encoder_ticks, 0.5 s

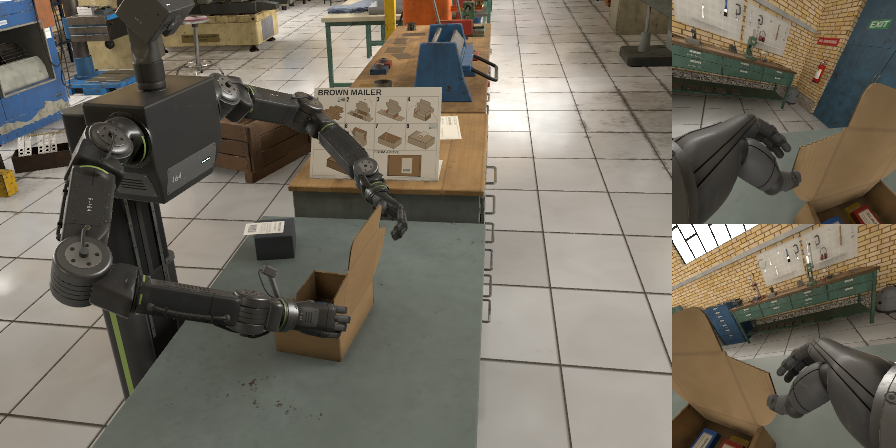R joints 49 60 -77 93 140 -15 -10, 533 -168 175, -4 85 -53, 100 5 0, 26, tips 12 20 105, 18 59 105, 3 59 105, -11 59 102, -23 61 92. L joints 40 66 -69 98 138 -12 -8, 517 204 174, 4 -85 -53, -100 -5 0, 26, tips 13 -20 104, 17 -59 105, 3 -59 105, -10 -59 102, -23 -61 92. Torso joints 829. Base. Camera 1020 -1177 900, -38 82 -43, 92 39 -6
2601,2727,1175,3109,3643,1877,1939,26,12,20,105,18,59,105,3,59,105,-11,59,102,-23,61,92,2499,2794,1264,3164,3624,1916,1957,26,13,-20,104,17,-59,105,3,-59,105,-10,-59,102,-23,-61,92,829,0,0,2048

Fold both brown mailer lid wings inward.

2651,2706,1106,3136,3601,1935,2001,26,13,20,105,18,59,105,3,59,105,-11,58,102,-23,60,92,2584,2774,1157,3189,3569,1979,2035,26,13,-20,105,17,-58,105,3,-59,105,-10,-60,102,-23,-60,92,829,0,0,2048
